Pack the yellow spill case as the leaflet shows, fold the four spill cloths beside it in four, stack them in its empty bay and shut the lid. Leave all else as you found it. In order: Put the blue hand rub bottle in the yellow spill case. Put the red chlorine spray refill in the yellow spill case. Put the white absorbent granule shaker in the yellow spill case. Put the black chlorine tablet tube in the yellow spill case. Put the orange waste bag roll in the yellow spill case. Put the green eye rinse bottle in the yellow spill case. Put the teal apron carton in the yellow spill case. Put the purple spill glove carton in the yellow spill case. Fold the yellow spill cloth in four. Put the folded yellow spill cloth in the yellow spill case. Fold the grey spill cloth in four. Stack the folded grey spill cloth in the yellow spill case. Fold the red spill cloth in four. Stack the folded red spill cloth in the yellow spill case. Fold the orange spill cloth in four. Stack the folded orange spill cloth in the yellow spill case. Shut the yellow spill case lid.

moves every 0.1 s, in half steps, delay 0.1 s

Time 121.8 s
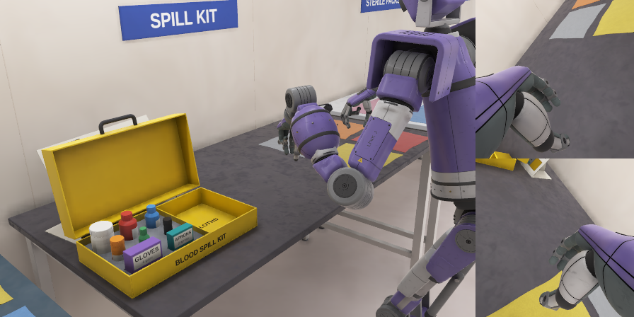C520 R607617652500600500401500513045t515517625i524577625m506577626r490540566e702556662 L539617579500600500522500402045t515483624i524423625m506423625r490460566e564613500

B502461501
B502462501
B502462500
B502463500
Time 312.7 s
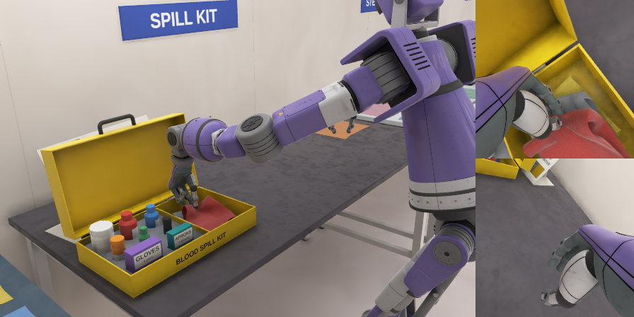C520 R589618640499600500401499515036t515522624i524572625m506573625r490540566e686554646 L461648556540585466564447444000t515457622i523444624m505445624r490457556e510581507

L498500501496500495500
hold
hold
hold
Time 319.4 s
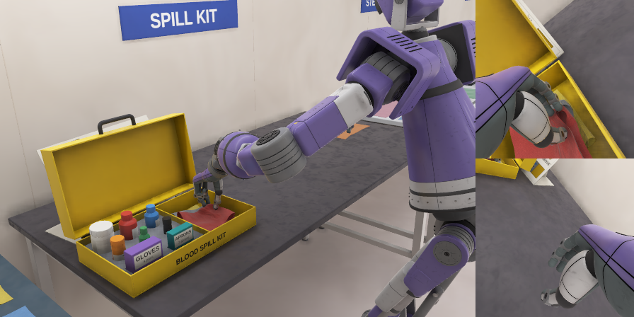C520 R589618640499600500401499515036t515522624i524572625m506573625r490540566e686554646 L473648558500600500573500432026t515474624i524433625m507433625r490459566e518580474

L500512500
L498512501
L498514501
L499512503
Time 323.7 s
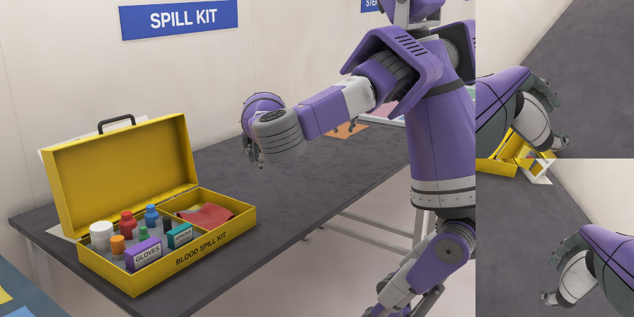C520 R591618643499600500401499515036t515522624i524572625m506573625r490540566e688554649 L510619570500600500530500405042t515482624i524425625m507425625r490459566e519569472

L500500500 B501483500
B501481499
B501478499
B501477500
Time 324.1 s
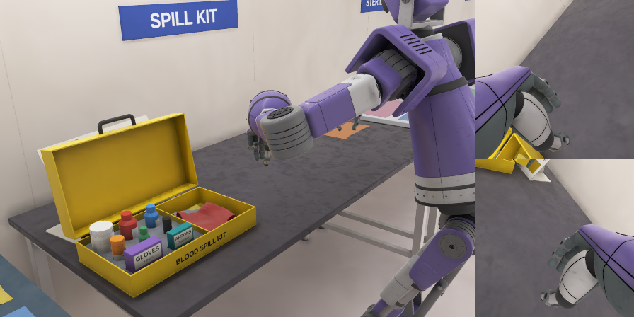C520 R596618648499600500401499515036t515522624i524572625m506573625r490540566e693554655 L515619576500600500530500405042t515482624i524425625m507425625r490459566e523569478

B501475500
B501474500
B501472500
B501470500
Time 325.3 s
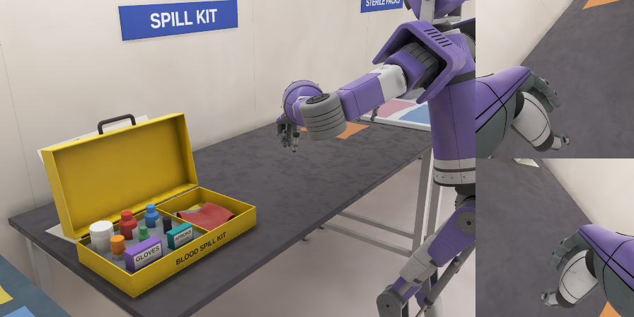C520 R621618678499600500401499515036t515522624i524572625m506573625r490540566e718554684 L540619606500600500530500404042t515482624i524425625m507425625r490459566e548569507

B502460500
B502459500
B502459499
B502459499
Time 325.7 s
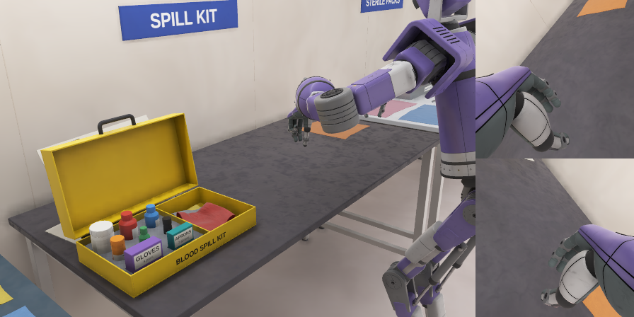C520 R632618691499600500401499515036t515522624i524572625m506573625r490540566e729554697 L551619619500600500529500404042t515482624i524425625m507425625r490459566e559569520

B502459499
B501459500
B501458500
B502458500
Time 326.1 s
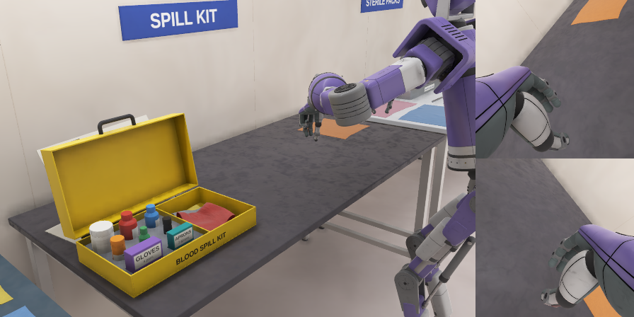C520 R644618704499600500401499515036t515522624i524572625m506573625r490540566e741554710 L562620632500600500529500404042t515482624i524425625m507425625r490459566e570569534

B502458499
B502459499
B502459500
B502460500
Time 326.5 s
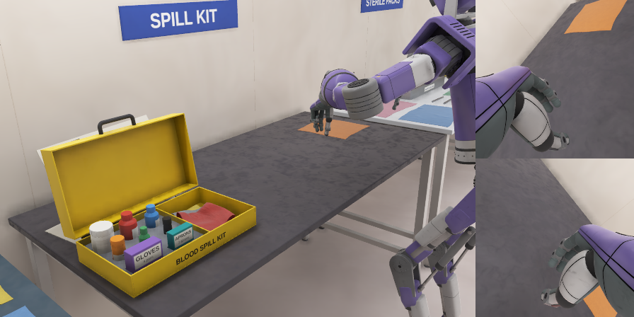C520 R656618718499600500401499516036t515522624i524572625m506573625r490540566e753554723 L574620646500600500529500404042t515482624i524425625m507425625r490459566e582569548

B502459500
B502460499
B502461499
B502463500
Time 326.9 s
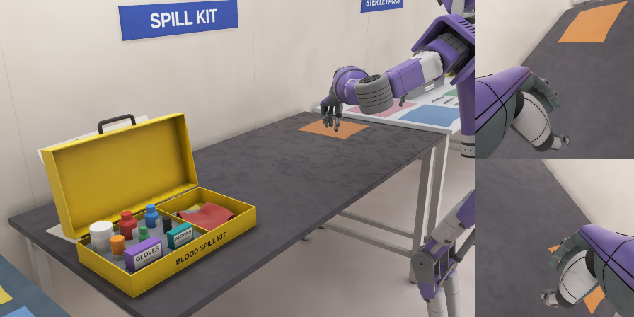C520 R667618731499600500401499516036t515522624i524572625m506573625r490540566e764554736 L585619659500600500529500404042t515482624i524425625m507425625r490459566e593569561

B501464500
B501464500
B502465499
B502466499
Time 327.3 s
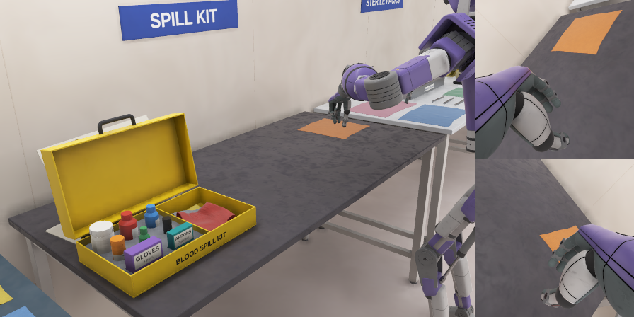C520 R677618742499600500401499516036t515522624i524572625m506573625r490540566e774554748 L596619671500600500529500404042t515482624i524425625m507425625r490459566e603569572

B501468500
B501469500
B501470500
B502472500
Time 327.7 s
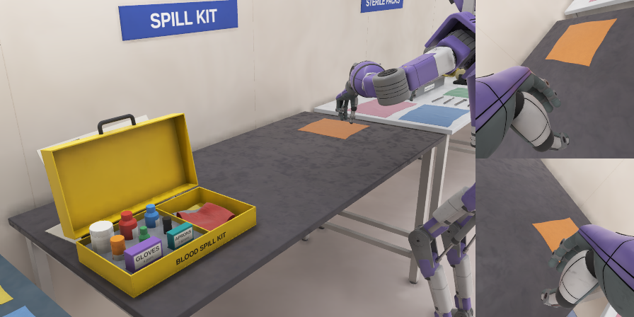C520 R686618753499600500401499516036t515522624i524572625m506573625r490540566e784554758 L605620681500600500529500404042t515482624i524425625m507425625r490459566e612569583

B502474500
B501476499
B501478499
B501479500
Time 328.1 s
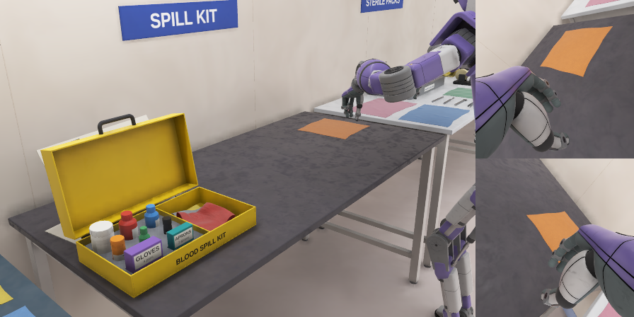C520 R694618762499600500401499516036t515522624i524572625m506573625r490540566e791554767 L612620690500600500529500404042t515482624i524425625m507425625r490459566e619569592

B501481500
B500482500
B500485500
B501487500
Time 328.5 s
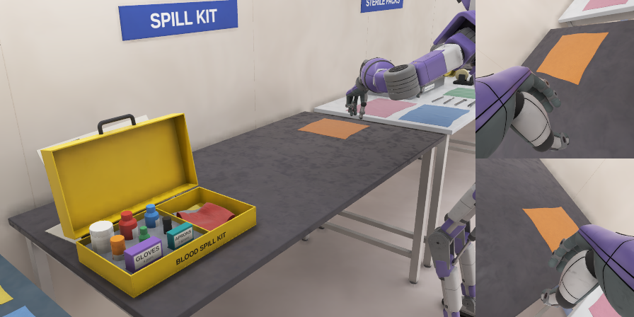C520 R699618768499600500401499516036t515522624i524572625m506573625r490540566e797554773 L618619697500600500529500404042t515482624i524425625m507425625r490459566e625569598

B501490500
B501492500
B500493500
B500495500
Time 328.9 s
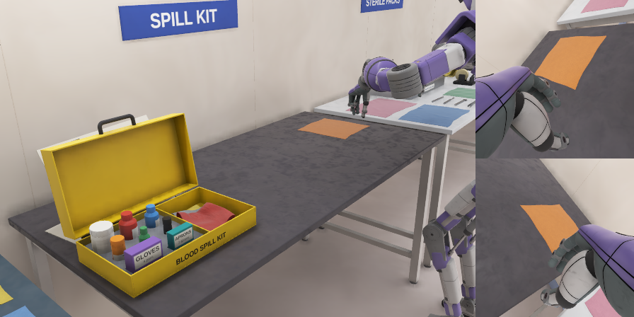C520 R702618771499600500401499516036t515522624i524572625m506573625r490540566e799554777 L620620700500600500529500404042t515482624i524425625m507425625r490459566e628569602

hold
hold
hold
hold
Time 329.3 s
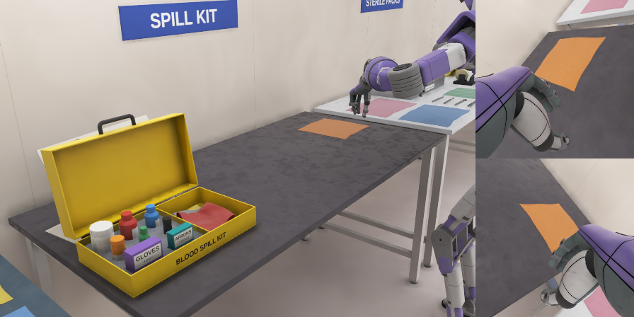C520 R703618772499600500401499516036t515522624i524572625m506573625r490540566e800554778 L621619701500600500529500404042t515482624i524425625m507425625r490459566e629569602

hold
R489504505500502500500t500497500i500503500m500502500 L496504511500498500500
R475510512500506500500m500503500 L491508524500494500500
R452516520500510500500 L487516542500490500500
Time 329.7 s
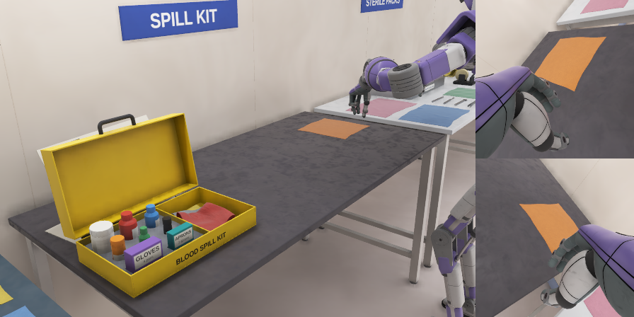C520 R703618772499600500401499517037t515521624i524573625m506573625r490540566e799554778 L621620702500600500529500404042t515482624i524425625m507425625r490459566e628569603

R436522528500514500500 L482520560500486500500
R423528534500518500500 L477526573501482502500
R414530538501520502500 L473530583501478502500
R412530539501520502500 L472530586501478502500
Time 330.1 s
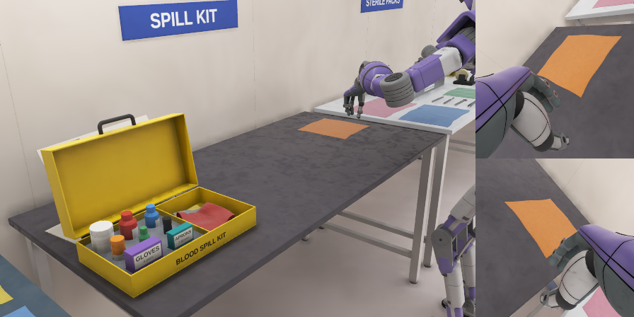C520 R690623778500600500403500526042t515519624i524575625m506576625r490540566e787559783 L617624713500600500538500408042t515482624i524425625m507425625r490459566e627579615

R411532540501520502500e409528514 L473530588501478502500
R412530539503520501500e409524508 L472530586501478502500
R412530539503520501500e408526502 L472530586501478502500
R411532540501520502500e407528495 L472532586501478502500
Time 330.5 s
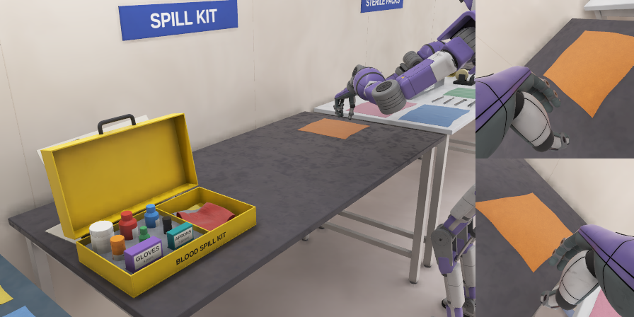C520 R671629786499600500408499540042t515519624i524575625m506576625r490540566e768566787 L612630731500600500553500415042t515482624i524425625m507425625r490459566e627589635

R411532542501520502500 L474532585501478502500
R412530539503520501500 L473530583501480502500
R412530539503520501500 L473530583501480502500
R420528536501518502500 L474528572501482502500
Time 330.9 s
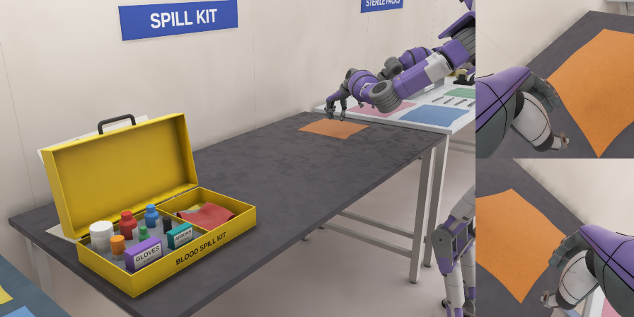C520 R653636795499600500415499553042t515519624i524575625m506576625r490540566e748571784 L606637750500600500565500424042t515482624i524425625m507425625r490459566e631593656

R428528534501516502500 L478526561504484503500
R440528528503514501500 L483528548504488503500
R453528522503510501500 L486528535501492502500
R468528517501506502500 L487528524501494502500
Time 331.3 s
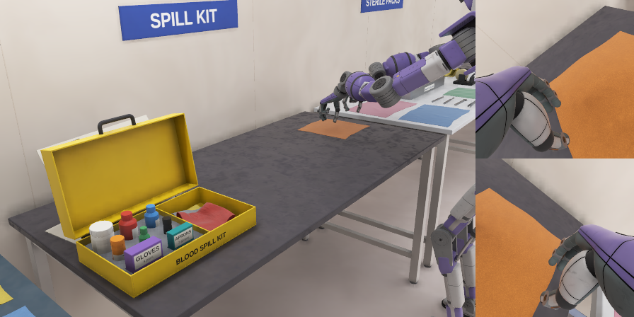C520 R637642802499600500422499563042t515519624i524575625m506576625r490540566e730575777 L602643763499600501573501432042t515482624i524425625m507425625r490459566e637592672

R480530514501504502500 L489526519501496502500
R485530511 L491528513
R486530509 L494530510
R490532507 L493532508
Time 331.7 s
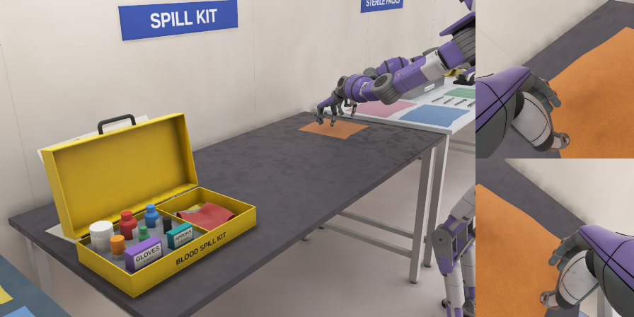C520 R632648805499600501424498565042t515519624i524575625m506576625r490540566e722578772 L599649767499600501575501434042t515482624i524425625m507425625r490459566e640591679

R492534506 L492530506
R494526507 L494524505
R495518504 L497518504
R499510503 L499508503
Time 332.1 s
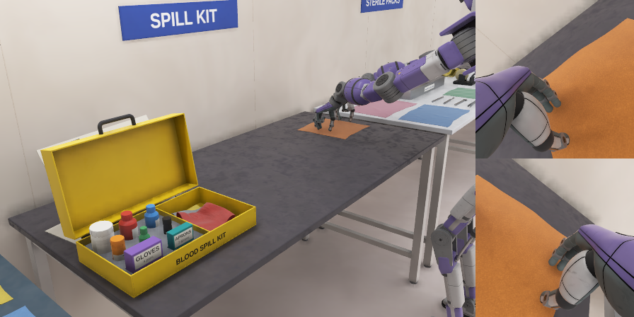C520 R630655806498600501424498565042t515519624i524575625m506576625r490540566e716581767 L598655768499600501575501434042t515482624i524425625m507425625r490459566e643591683

hold
hold
hold
hold
R500504500 L499504498
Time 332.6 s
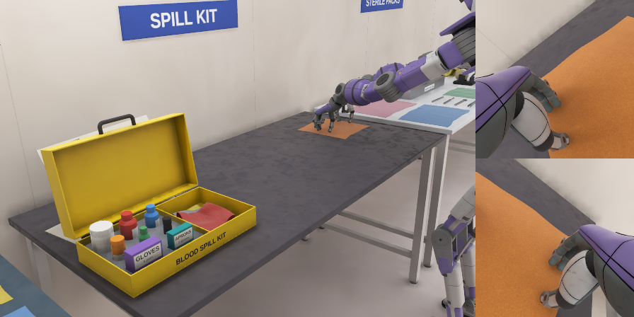C520 R630656806498600501424498565042t515519624i524575625m506576625r490540566e715582766 L598656769498600501575502434042t515482624i524425625m507425625r490459566e644590684

R500506500 L500506500
R500508500 L500508500
R500506500 L500506500
R500506500 L500506500
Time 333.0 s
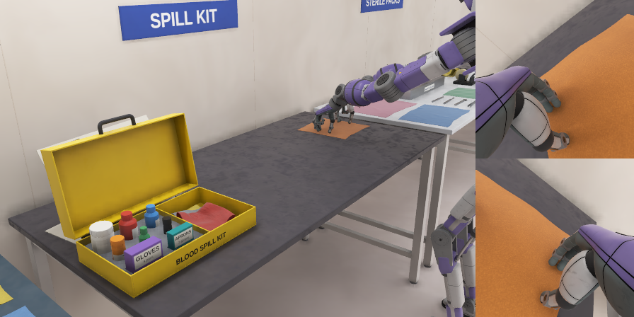C520 R630657806498600501424498565042t515519624i524575625m506576625r490540566e715582765 L598657769498600501575502434042t515482624i524425625m507425625r490459566e644591684

R500508500 L500508500
L500508500
Rt500502500i500498500m500498500 L500510500t500498500i500502500m500502500
Rt501505500 Lt501494499i500503499m500503499r500500499
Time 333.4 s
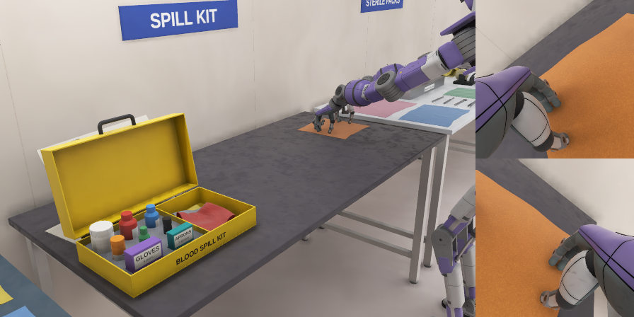C520 R630657806498600501424498565042t515519624i524575625m506576625r490540566e714582764 L598657769498600501575502434042t515482624i524425625m507425625r490459566e645590685

R498508501t500501500 L500508500t501487498i499506499m499506498r500500497
R498508501t501505500i500498500m500498500 Lt502482497i499507499m499508498
Rt501511498i500495499m500496499r500501498 L498506501t502483497i499508499m500508498r500500497
Rt501501500i500499500m501500500r500500501 Lt501487497i500508499m500507499r500500497
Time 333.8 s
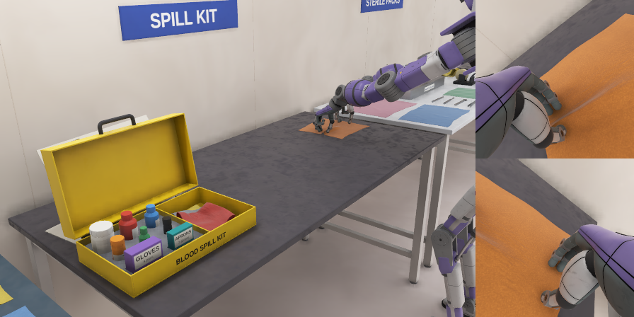C520 R630657806498600501424498565037t514521624i524572625m506573625r490540566e714582764 L598658769498600501575502434020t516467622i523432624m506433623r490459563e645590685

R501506502t501508499i500496499m500496499r500500499 Lt500496500
Rt500497501i500501501m500500501r500500501 L500506500t499503502i500502501m500501501r500500497
Rt500500501i500499500m500499500 L500506500t499506502
R500506500t500495501i500502501m500501501 Lt499505502m500500501r500499497
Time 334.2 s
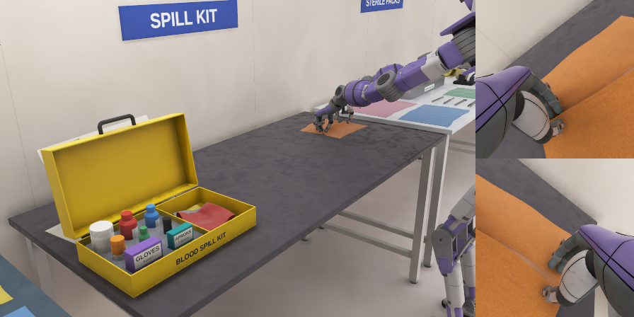C520 R630657806498600501424498565029t515526623i524570625m506570625r490540565e714582764 L598658769498600501575502434009t516462622i523438624m506437623r490459560e645590685

R500508500t500498501i500499500m500499500 L501508497i501499501
Rt500503500i500497500m500498500 Lt500504501i501497501m500499501r500500501
Rt501509499i499494499m500495499r500500497 Lt500508501i501494501m500496501r500501505
Rt501511497i499494498m500494498 Lt500510502i501493501m500494501r500502507
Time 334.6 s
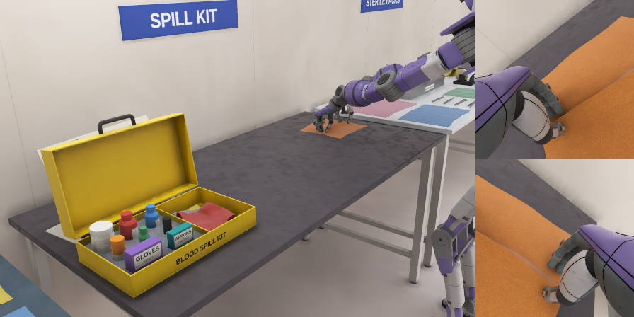C520 R630657806498600501424498565027t515527624i524568625m506569625r490540566e714582764 L598658769498600502575502434013t515465623i523438624m506437624r490459559e645590685

Rt501507498i500496499m500496499r500500497 Lt500510502i501493501m500494501r500501506
Rt500501500i500499500m500499500r500500497 Lt500510502i500493501m500494501
R501506502t500496502i500501501m500501501 Lt500511502i500494501
Rr500501498 Lt500511502m501497501
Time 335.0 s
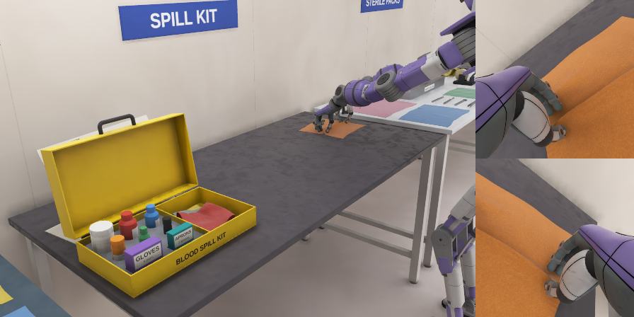C520 R630658806498600501424498565014t516535622i523563624m506565624r490541561e714582764 L598658769498600501575502434025t515471624i524431625m506431625r490460566e645590685

R502508499t499496502 Lt500510501
Rt499496501r500500501 L501510497t500509501m500501500
Ri501500500 Lt500503501i500503500m500503500
Rt500495501i501501500r500500502 Lt501495499i500504499m500503499
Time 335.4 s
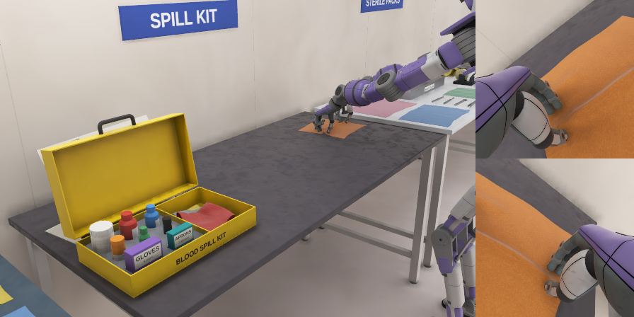C520 R630658806498600501424498565016t515535623i523565625m506566624r490541561e714582764 L598657769498600501575502434032t515476624i524429626m507430626r490460566e645590686

Rt500493502m500501501r500499504 Lt502484496i499508498m499507497r500499498
Rt500493502i500502501r500499504 L499508498t503474492i499512497m499511496r500500497
Rt500495502i500500501m500499501 Lt503476492i499511497m499510496r500500497
Rt500500501i500499500m500499500 L499506498t501484494i499509497m500508497r500500497
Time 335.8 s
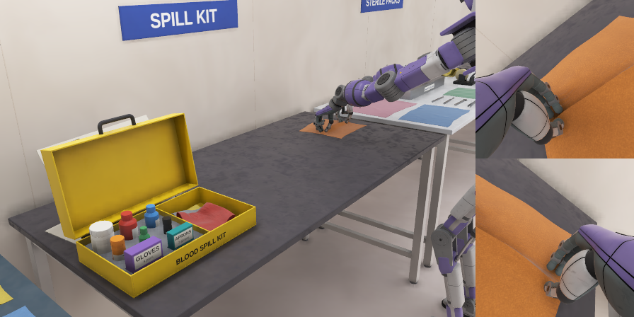C520 R630658806498600501424498565018t515533623i524566625m506566625r490540565e714582764 L598658769498600501575502434002t517456619i523440623m506440622r490460563e645590686

R503508501t501505499i500496499m500497499r500501498 Lt500495499i499505499m500504499r500500497
Rt501506499m500496499r500500497 L500506500t499502502i500502500m500500501r500500497
Rt500502500i500498500m500498500r500500497 L500508500t499506504i500501501m500498503r500499497
Rt500499500r500500497 Lt499507504r500499497
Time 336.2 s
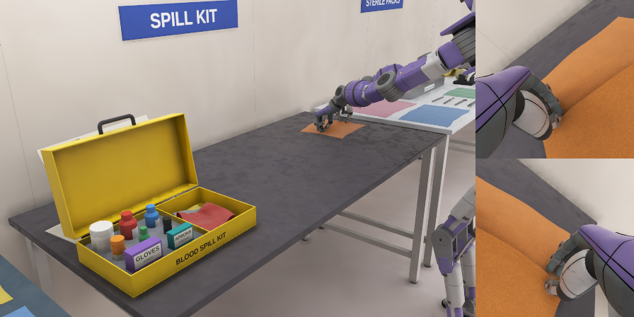C520 R630658806498600501424498565011t516537623i524563625m506562624r490540563e714582764 L598658769498600501575502434000t516452619i523443623m506444621r490460560e645590685

R502508499t499500500 Lt499507503i500499502m500498502
Rr500501498 Lt500506502i501497501m500498501r500501501
Rt500500501 Lt500510503i501495502m501496502r500501505
Rt500499501 Lt499512503i501494502m501495502r500501506
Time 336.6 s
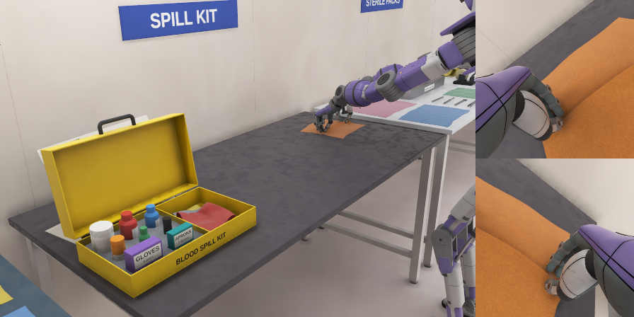C520 R630658806498600501424497565011t515537623i524562625m506562625r490541560e714582764 L598658769498600502575502434000t516457621i523443623m506442623r490459558e645590685

Rt500501500i500498500m500499500r500500501 Lt499510503i501496502m501497502r500501506
R503510501t501506498i499495499m500496499 Lt499511503i501496502m500498502r500500504
Rt501513495i499492497m500493497r500500499 L501508497t500507503i501498502m500500502
Rt502521491i498488495m499489495r500501498 Lt500502501i500498500m499500500
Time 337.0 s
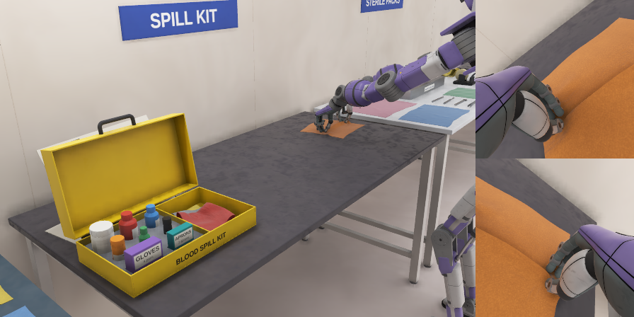C520 R630658806498600501424497565005t516540622i523561625m506560624r490541561e714582764 L598658769498600502575503434004t515460622i523443624m506441625r490460565e645590686

Rt502518492i498490497r500501497 Lt501492498i500503499m500504498r500499498
R502506499 Lt501487496i499506498m500507497r500500497
Rt502517492i499490497m500494498r500501498 Lt501486495i499507498m500507497r500500497
Rt502518492i499488496m500493498 Lt502485493i499508497m499508497r500500497
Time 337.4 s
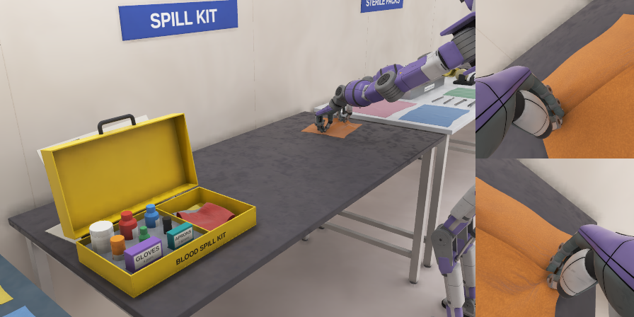C520 R630658806498600501424497565000t516545621i523558624m505554622r490542557e714583764 L598658769498600501575502434000t516454621i523445624m506446623r490460563e645591685

Rt502519491r500501499 Lt502484492i498509496m499508496r500500497
Ri498488496m500493497 Lt503483491i498510496r500500497
Rt502520491i497487496m500493497 L500508500m500507496r500499497
R502510499i497487495 Lr500499497
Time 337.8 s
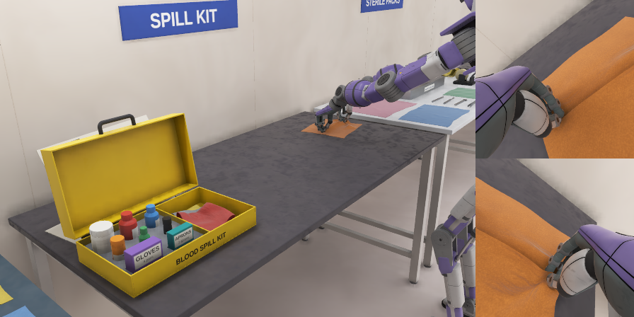C520 R630658806498600501424497565000t517545621i524557624m506553622r490543556e714582764 L598658769498600502575502434000t515452620i523446624m505448622r490460560e645591685

Rt502521490m499492496 Li498510496
Ri497486495 Lm500508496r500499498
Lt503483492
Lr500499499
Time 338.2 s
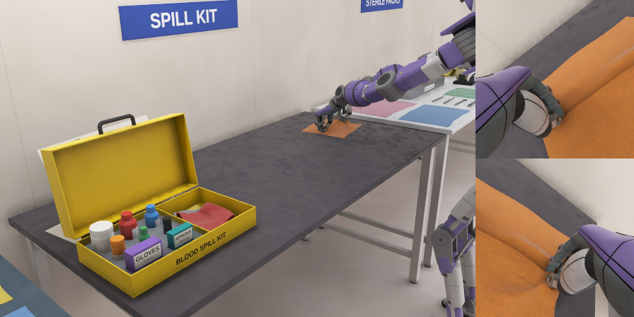C520 R630658806497600501424497565000t516545622i523557625m505552622r490543556e714582764 L598658769498600502575502434000t516452620i523446624m507448622r490458557e645590686

R503510501 Li498511496r500499499
R503508501t502522489
R503500501i498486494 L499500498t502482491m498508496
R503488501 L501488497
R500476500 L502476499i498512495
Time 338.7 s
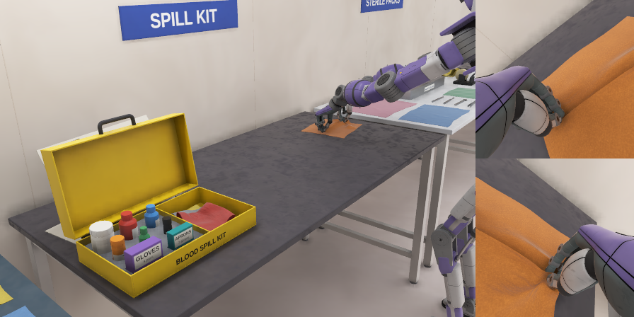C520 R630657806498600501424498565000t516545622i524557625m505552622r490543556e714582764 L598658769498600501575502434000t516451621i523445624m506448622r490457555e645591685

R499466498 L503466501m500508496
R502464495m500493497 L502464499t503483491
R503470496 L502472499t499505504i500502501m501499503r500503511
R502484499 L502486499t499506504m501500503
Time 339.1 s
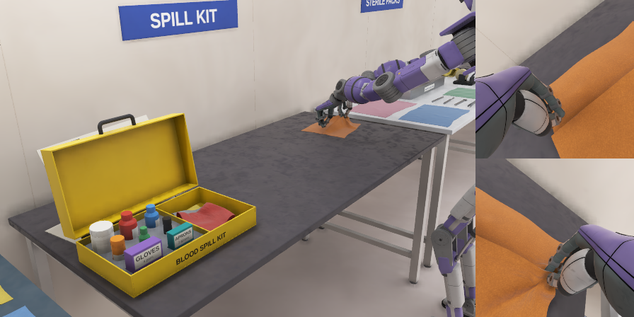C520 R630650806498600501424498565000t516546622i524557625m505551622r490543556e718580768 L598651769498600501575502434000t516451621i524446625m506449623r490457556e642591682

Ri497485494m500493496 Li500504500m500502501
L500502500t500494498i499506498m500504498r500500501
Lr500500497
Lt499497499i499503499m500501499
